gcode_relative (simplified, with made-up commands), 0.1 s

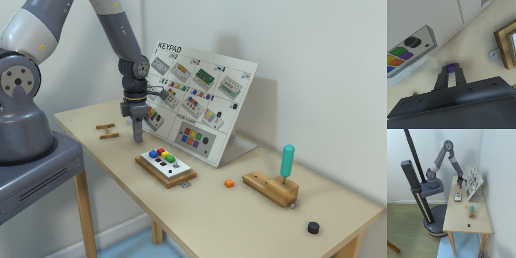R 408 -78 815, -1 0 -100, -66 -75 0, 18. Camera -389 -670 1308, 81 40 -43, 45 -89 1

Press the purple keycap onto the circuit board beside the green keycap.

G91 G1 X-1.0 Y-1.3 Z7.1 A0.0 B0.0 C0.0 S9.0
